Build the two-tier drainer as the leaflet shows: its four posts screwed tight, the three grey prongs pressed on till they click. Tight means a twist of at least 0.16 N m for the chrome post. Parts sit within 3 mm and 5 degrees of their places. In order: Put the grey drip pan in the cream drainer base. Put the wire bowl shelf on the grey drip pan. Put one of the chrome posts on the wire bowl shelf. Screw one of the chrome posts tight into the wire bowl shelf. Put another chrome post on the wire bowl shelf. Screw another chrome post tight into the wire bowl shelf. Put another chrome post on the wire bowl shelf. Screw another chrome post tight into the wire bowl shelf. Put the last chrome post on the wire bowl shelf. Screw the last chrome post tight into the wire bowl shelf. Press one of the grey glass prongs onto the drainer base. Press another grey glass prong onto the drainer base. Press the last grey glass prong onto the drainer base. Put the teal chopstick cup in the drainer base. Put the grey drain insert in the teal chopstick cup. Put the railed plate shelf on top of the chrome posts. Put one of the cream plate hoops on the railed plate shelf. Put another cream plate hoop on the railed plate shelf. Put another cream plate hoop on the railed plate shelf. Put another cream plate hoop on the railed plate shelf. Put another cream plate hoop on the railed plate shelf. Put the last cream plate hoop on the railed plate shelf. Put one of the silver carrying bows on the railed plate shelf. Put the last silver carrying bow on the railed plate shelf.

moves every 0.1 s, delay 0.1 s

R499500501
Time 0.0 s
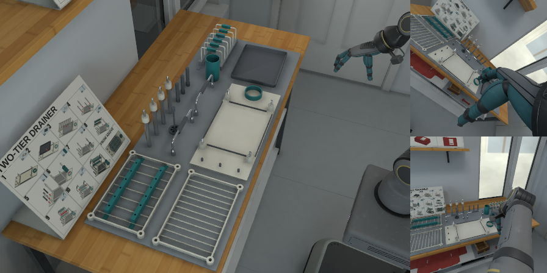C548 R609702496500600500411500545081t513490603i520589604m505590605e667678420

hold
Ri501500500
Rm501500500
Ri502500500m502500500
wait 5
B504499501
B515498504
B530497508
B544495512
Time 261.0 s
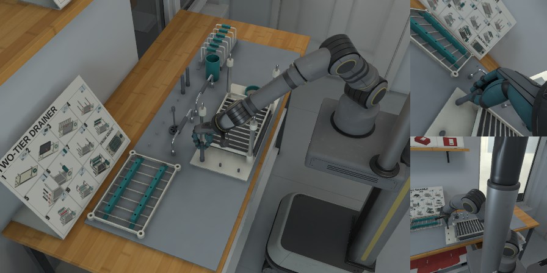C548 R497763478496600500410496544004t513530604i521545605m505548605e587674480

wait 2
Rt501511497i498494498m500494498
Rt500504499i499498499m500498499
Rt500499500i500501500m500501500
Rt500499500i500501500
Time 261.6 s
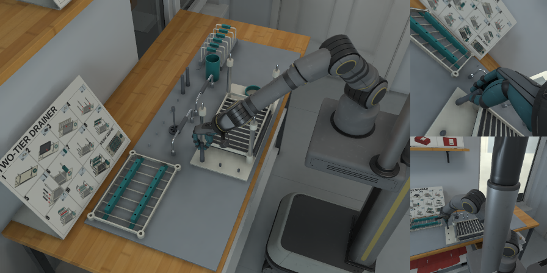C548 R497764478496600500410496544005t513529604i521545605m505549604e587674480

Rt500498500i500502500m500502500
Rt500498500i500502500m500503500
Rt500494500i501507500m500506500
Rt500492500i500512500m500509501
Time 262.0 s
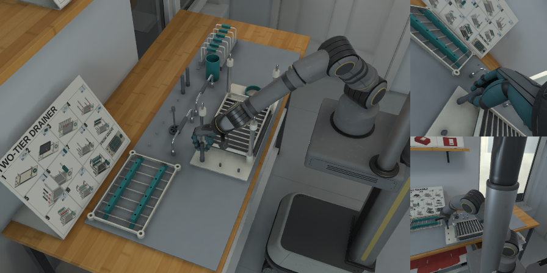C548 R497765478496600500410497544011t513527604i521548605m505552604e587675479

Rt500494500i499512500m501506501
Ri498506500
hold
hold
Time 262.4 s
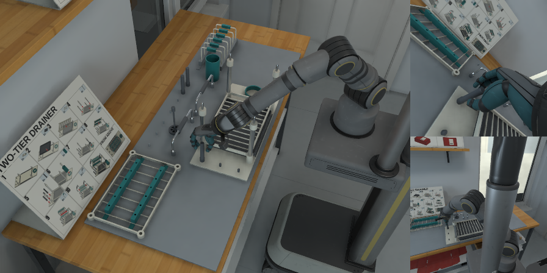C548 R497765478496600500410497544027t513520604i520560605m506559605e587675479

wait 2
R500484501m500501500
R500468501
R500451501
R499442502
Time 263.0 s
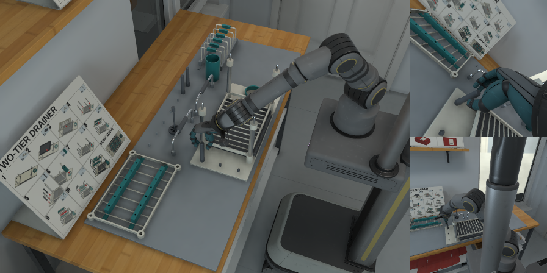C548 R497761478496600500410496544027t513520604i520559605m506560605e588673480

R495441503
R488445505
R473454509499499499500
R458465514500498498500
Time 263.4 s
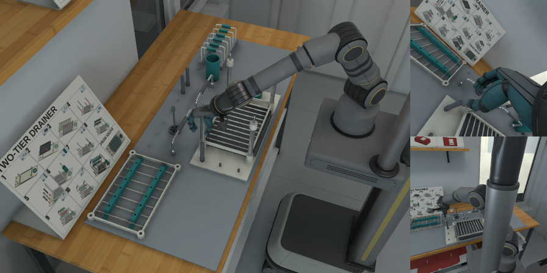C548 R495744478496600500410496544027t513520604i520559605m506560605e592668486

R447476521500497497500
R443486528500497497500
R451493539499497498500
R462499549499497499500
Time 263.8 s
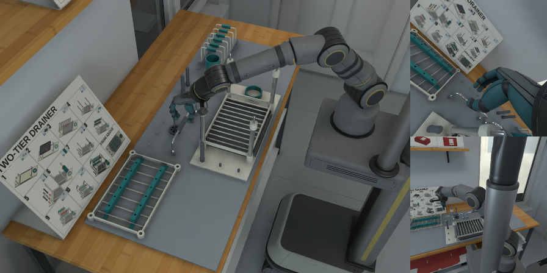C548 R480736484499600500409499542027t513520604i520559605m506560605e583674489

R476504561499497500500
R488507570
R497509576500498500500
R501510579500498500500
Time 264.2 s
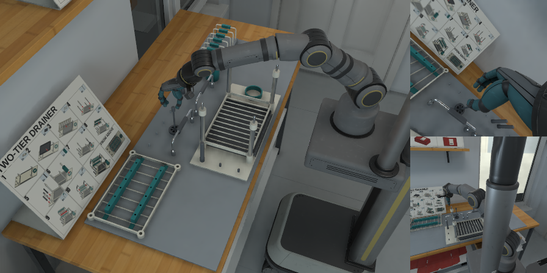C548 R472737501500600500408500539027t513520604i520559605m506560605e575680496

R503511579500498500500
R504511580500498501500
R505512580
R507513580
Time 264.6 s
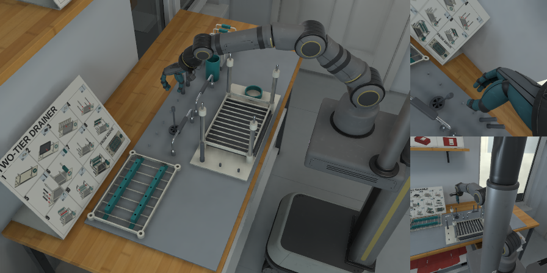C548 R472740525500600500407501537027t513520604i520559605m506560605e574681507

R508514579500499500500
R509516577
R510517573
R510518567
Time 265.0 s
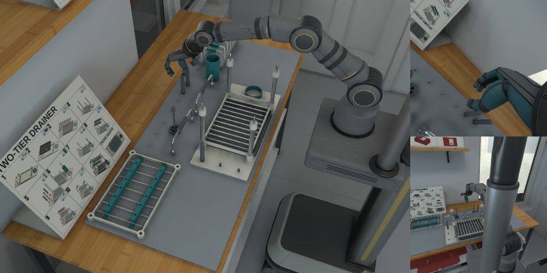C548 R474745548501600499407501536027t513520604i520559605m506560605e574684518

R509521553
R507523538
R504525523
R502523512
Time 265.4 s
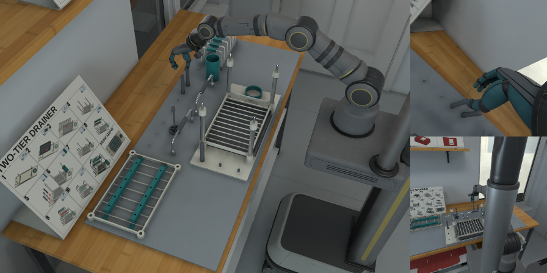C548 R477751564501600499407501536027t513520604i520559605m506560605e573690528

R501517505
hold
hold
hold
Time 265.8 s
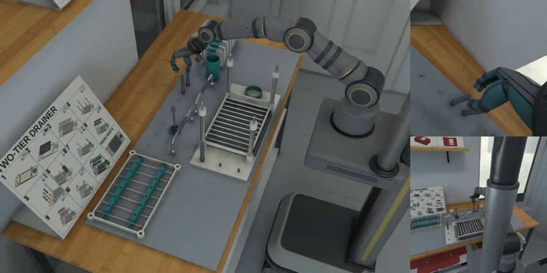C548 R477756566500600500407501536027t513520604i520559605m506560605e573692530

hold
hold
R501509500
R501518499
R501525499501500500500
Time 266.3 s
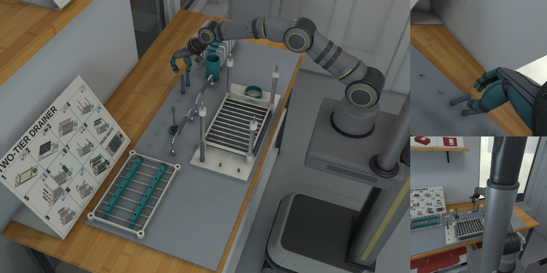C548 R477758566500600500407500536027t513520604i520559605m506560605e573692530

R500524500
R500517500
hold
R501504500
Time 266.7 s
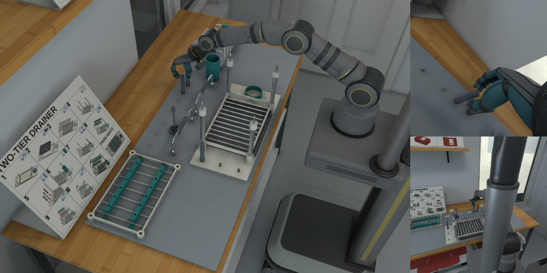C548 R477764566500600500407500536027t513520604i520559605m506560605e572694530

Rt500502500i500498500m500497500
Rt500504500i500496500m500495500
Ri500496500m500495500
Rt500504500i500495500m500495500
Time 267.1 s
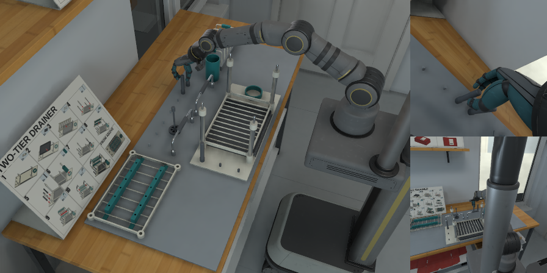C548 R477765566500600501407500536022t513522604i520557605m506556605e572695530

Rt500503500i500495500m500495500
Rt500503500i500495500m500494500
Rt500503500i500495500m500494500
Rt500503500i500495500m500494500
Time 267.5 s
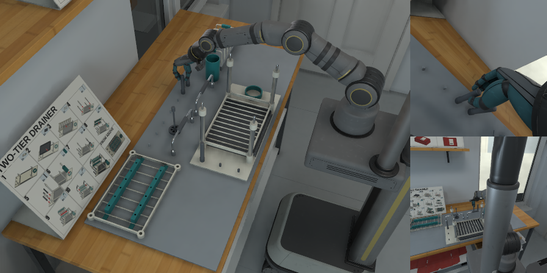C548 R477765566500600501407500536012t513526604i520551605m506550606e572695530

Rt500504500i500495500m500494499
Rt499500500i500499500m500498499
Rt500507498i499498499m499497498
Rt501514496i499495498m499495497
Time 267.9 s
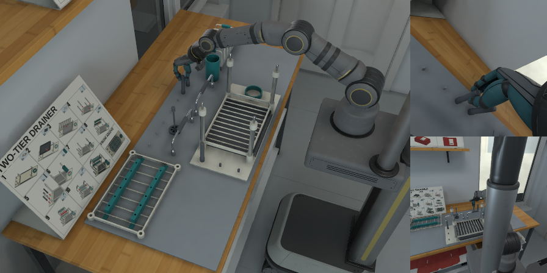C548 R477765566500600501407500536009t513526605i520548606m506546606e572695530

Rt502517494i498493497m499493496
hold
Rt501513496i498492497m500493497
Rt500510497i499493498m500494498
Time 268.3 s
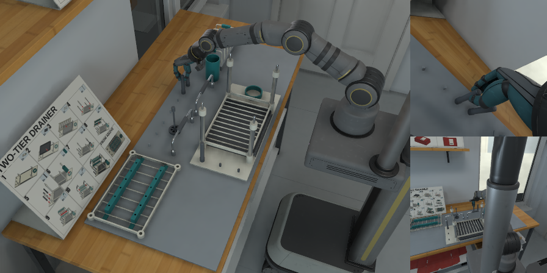C548 R477765566500600501407500536006t514529604i520548605m505546605e572695530

hold
hold
hold
R500484500
R500467500
